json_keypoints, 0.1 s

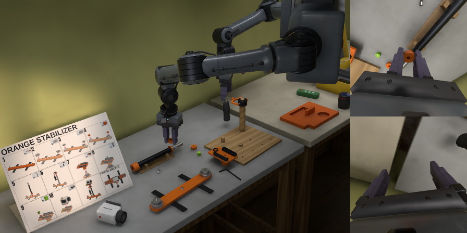R 395 -308 104, 0 0 -100, 0 100 0, 94. L 530 150 93, 1 0 -100, 99 -12 1, 26. Base. Camera -32 1708 1049, 29 -84 -46, -95 -30 -6
{"right": {"points": [395.1, -308.6, 223.9, 395.1, -365.5, 103.9, 395.2, -251.5, 104.0]}, "left": {"points": [528.6, 150.1, 213.0, 552.6, 147.2, 93.2, 507.3, 152.5, 92.7]}, "base": [0.0, 0.0, 0.000]}

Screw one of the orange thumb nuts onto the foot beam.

{"right": {"points": [395.2, -308.6, 223.8, 395.1, -365.6, 103.8, 395.2, -251.6, 103.8]}, "left": {"points": [478.7, 180.4, 223.0, 489.4, 178.4, 103.0, 468.7, 181.5, 103.0]}, "base": [0.0, 0.1, 0.000]}
